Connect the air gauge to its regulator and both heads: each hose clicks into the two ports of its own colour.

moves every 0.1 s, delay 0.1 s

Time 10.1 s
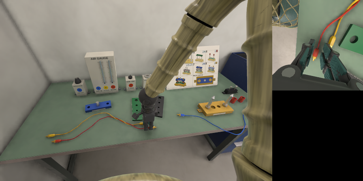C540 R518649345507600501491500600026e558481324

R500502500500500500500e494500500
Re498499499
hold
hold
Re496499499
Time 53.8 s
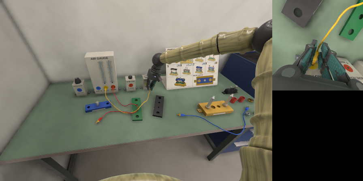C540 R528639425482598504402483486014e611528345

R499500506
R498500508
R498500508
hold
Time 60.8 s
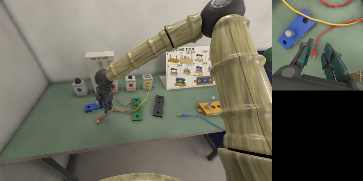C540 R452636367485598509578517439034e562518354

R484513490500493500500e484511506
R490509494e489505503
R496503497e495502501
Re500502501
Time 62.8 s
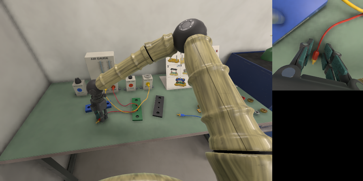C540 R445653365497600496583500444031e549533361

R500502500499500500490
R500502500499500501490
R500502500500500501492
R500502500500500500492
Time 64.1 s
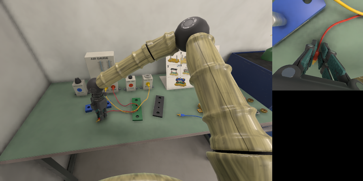C540 R446650365497600496582501443014e550531360

R509473507501514501500e516481491
R509480508503516502500e513479490
R509484508505517503500e511478489
R509486507506517504500
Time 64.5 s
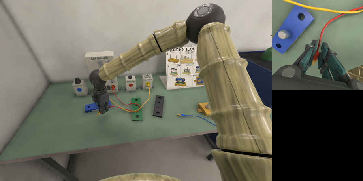C540 R451638369493600502565506424014e558520355

R510487507507517505500
R510489509507516506500
R511490509507516506500e509478486
R512491509506516506500
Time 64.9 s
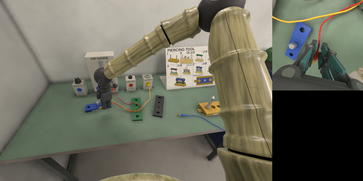C540 R456633373486598515543520412014e562510349

R513492510505517506500
R513492511505517506500
R514493512503517505500e507486489
R515495512501518505500e509492493
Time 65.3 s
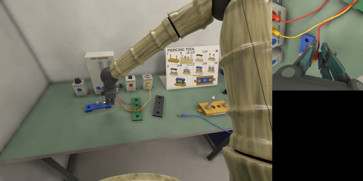C540 R461630377482595525520528406014e564503344

R516497513499518505500
R516498512498518504500
R515499512498518504500
R515499512498518504500e508498497
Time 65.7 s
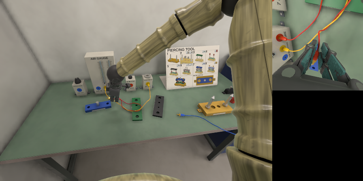C540 R468629382483594528491527404014e568500342

R516499512498518504500e510499498
R517500513498518504500
R516500513498518504500
R515500512497518504500
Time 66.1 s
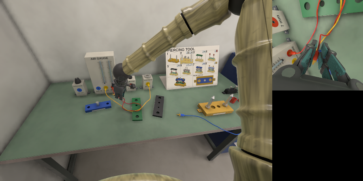C540 R475629388484594530464522410014e571499340

R516500512497518504500
R516500512497518505500e511502499
R516501512496517505500
R515502512495517505500
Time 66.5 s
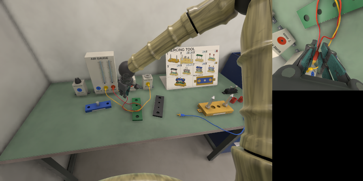C540 R483629394485595529436513424014e577500340

R514502513494517505500
R513502513494517505500
R512504513493516505500e516513506
R512505513492516505500e517516507
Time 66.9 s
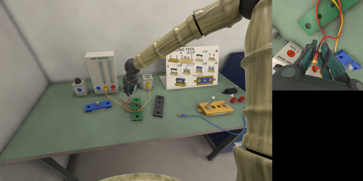C540 R488630399485596524420502440014e581502340

R511506513492516505500e515515507
R509507513493516505500e512514507
R508507514493516504500
R507510514494517504500
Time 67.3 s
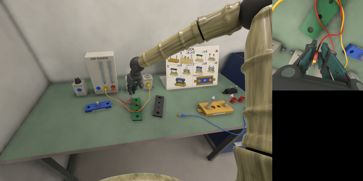C540 R493633405482597517408490462014e588509344

R505513516495516503500
R503515516497513502500
R501515514498509502500
R500512511
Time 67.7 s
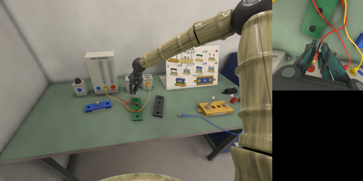C540 R495639412481597514403483483014e587514347

R500507505500502500500
hold
hold
hold
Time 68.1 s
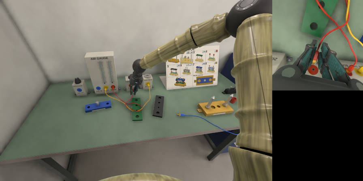C540 R495641414481597514402483486014e585516349

R500500500
R499499502498499500500
R496497506495499499500
R495496508494499499500
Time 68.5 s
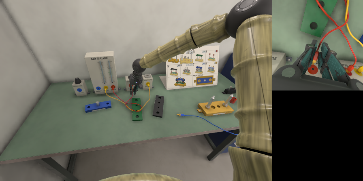C540 R494641415481598511402483486014e585518350

R496496508494500499500
R497496508495500500500e501513506
R497498507e500510505
R498500506e499506503
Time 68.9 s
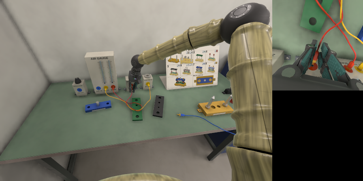C540 R493639419482598503402482487014e585523353

R499500505e498502502
R499500505e498503502
R498499507e497504503
R498500508
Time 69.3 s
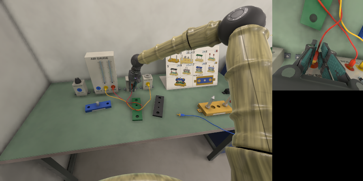C540 R493639421482598503402482487014e584524354

R498500507501500500500
hold
hold
hold
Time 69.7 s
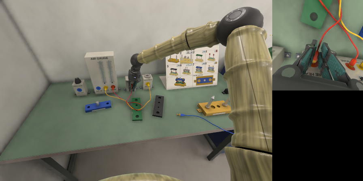C540 R493639422482598503402483487014e584524354

R498500508
R498500512502500501500
R497501515503500501500
R497501517504500501500
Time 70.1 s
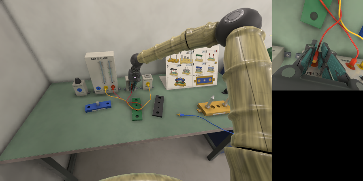C540 R493639423482598503402483487014e583525355

R497501518
R497501518504500501500
hold
hold
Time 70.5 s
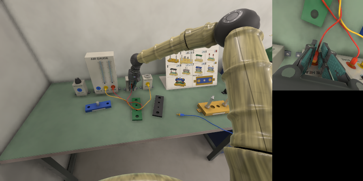C540 R492639424482598503402483487014e583525356

hold
R499500507502500501500
R500500500501500500500
R501500498
R500500499500499500500
